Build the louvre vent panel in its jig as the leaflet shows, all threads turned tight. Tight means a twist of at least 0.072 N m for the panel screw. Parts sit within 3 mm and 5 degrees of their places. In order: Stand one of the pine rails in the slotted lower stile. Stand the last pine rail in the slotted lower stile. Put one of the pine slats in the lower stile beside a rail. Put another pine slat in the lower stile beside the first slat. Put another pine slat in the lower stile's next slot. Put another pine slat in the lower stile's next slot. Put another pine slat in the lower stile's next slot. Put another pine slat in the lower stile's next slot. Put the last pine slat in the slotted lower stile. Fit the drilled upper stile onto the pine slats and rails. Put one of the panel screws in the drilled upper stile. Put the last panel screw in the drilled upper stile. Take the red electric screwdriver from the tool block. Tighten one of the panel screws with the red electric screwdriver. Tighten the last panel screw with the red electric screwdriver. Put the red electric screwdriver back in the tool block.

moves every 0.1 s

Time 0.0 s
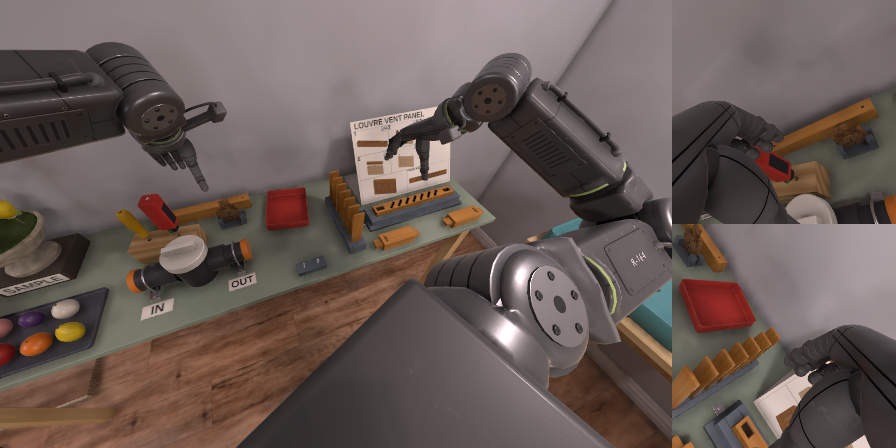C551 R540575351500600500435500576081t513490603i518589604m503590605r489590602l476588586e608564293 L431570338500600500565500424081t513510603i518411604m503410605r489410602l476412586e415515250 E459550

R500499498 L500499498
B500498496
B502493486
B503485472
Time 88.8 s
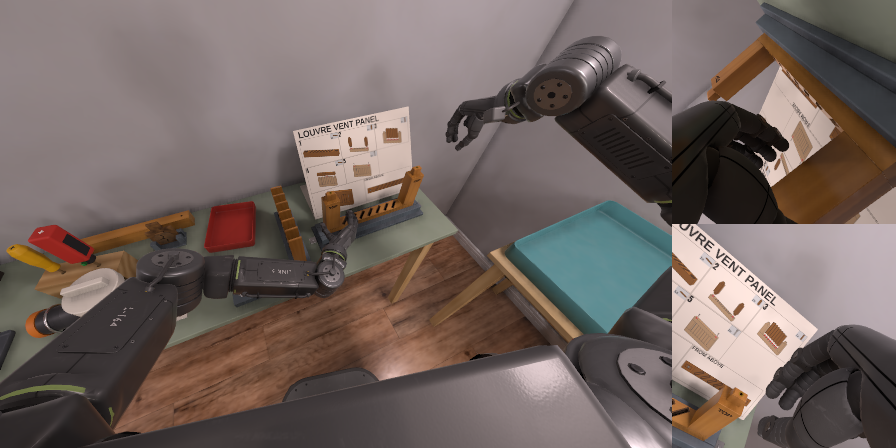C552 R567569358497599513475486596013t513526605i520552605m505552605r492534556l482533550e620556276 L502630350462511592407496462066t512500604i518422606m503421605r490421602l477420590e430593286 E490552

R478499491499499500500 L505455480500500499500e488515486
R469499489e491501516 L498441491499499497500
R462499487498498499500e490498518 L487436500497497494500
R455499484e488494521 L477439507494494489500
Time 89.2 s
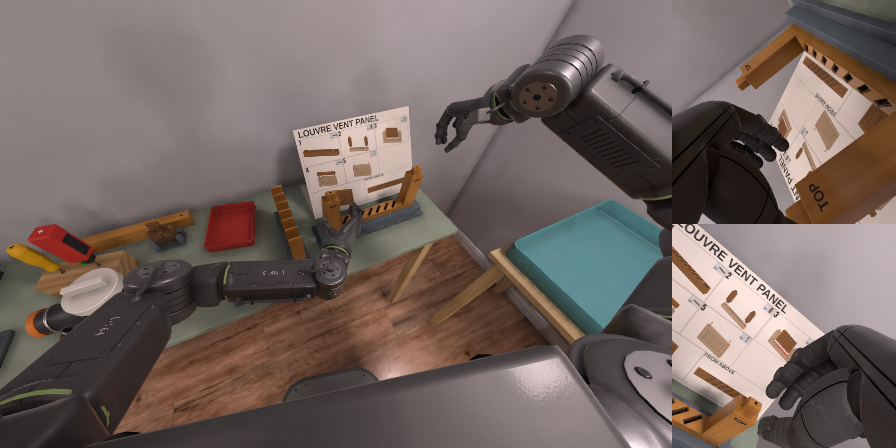C552 R559569356497599512474487596013t513526605i520552605m505552605r492534556l482533550e618556280 L502614346461513591408498461066t512500604i518422606m503421605r490421602l477420590e425594284 E490552

R452499482498498499500e485491524 L469448511491492485500
R449500481498498499500e483488526 L463458513489491482500
R447501481498497499500e481487528 L461464514488491481500
R446503481498498499500e478485528 L460468514487490481500e482488497
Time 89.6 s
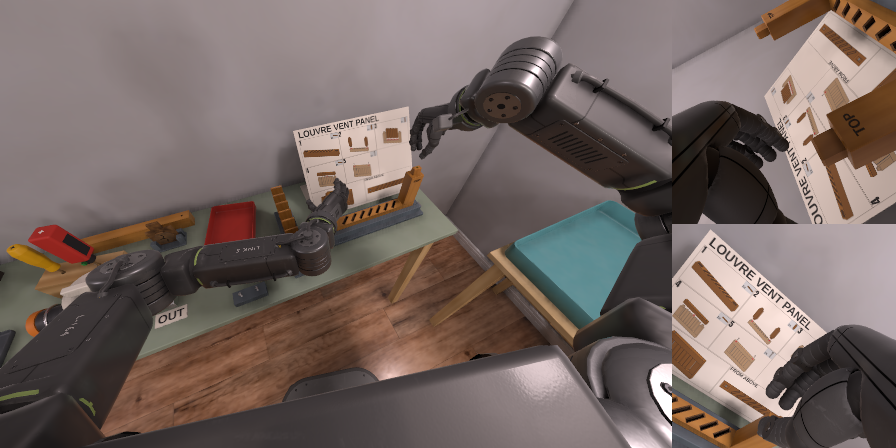C552 R544570350498599510472490595013t513526605i520552605m505552605r492534556l482533550e613553287 L492601350457531585412508453066t512500604i518422606m503421605r489421602l477420590e417588284 E490552

R447507481498498499500e476484528 L460470515487490480500e477487495
R448510481498498500500e474484528 L459471515487490480500e476484495
R449514481498497500500e473484527 L458471515487490480500e474477496
R449516481498497500500e470485527 L456472513487490480500e475476495
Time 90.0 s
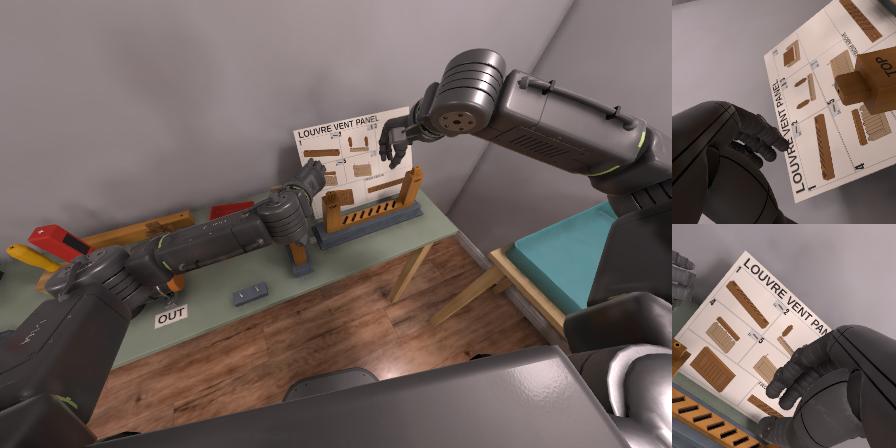C552 R527572345498600508469492595013t513526605i520552605m505552605r492534556l482533550e606548296 L480592354458552574421518442066t512500604i518422606m503421605r489421602l477420590e410583283 E490552

R450519481498498499500e469483526 L454473511487490481500
R451522481498498499500e464482526 L452474509487490481500
R453525482498498499500e463481524 L450475507487490481500
R455528483498498500500e461482522 L447476504487490480500
